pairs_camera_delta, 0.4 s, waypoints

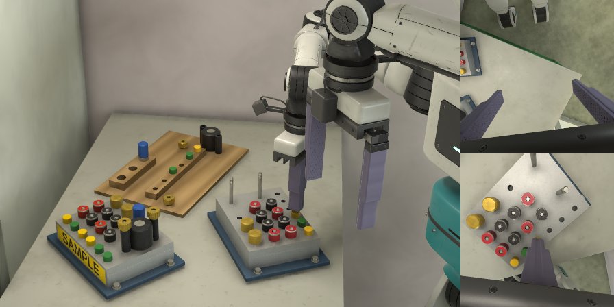R 131 99 1521, -1 88 47, 53 -39 75, 0. L 150 56 1062, -1 88 47, 40 44 -80, 128. Base. Camera 894, 1 -88 -47

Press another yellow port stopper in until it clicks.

R: position x=+0 y=+9 z=+5 rotation rx=+0.1 ry=+0.0 rz=+0.0 | base forward=+0 left=+0 turn_left=+0.0
